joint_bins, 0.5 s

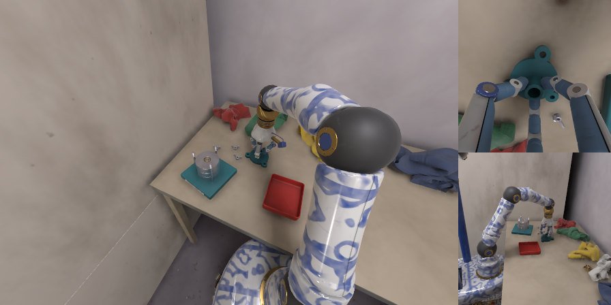R joints -1 22 16 93 -7 65 -86, 516 106 36, 1 0 -100, -24 97 0, 21, tips 0 -19 146, 15 9 146, -16 9 146. Torso joints 349. Base. Camera 20 163 553, 67 10 -73, 15 -99 0

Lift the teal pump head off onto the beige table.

128 129 128 129 128 126 126 38 128 110 137 151 141 144 106 140 143 128 128 128 128
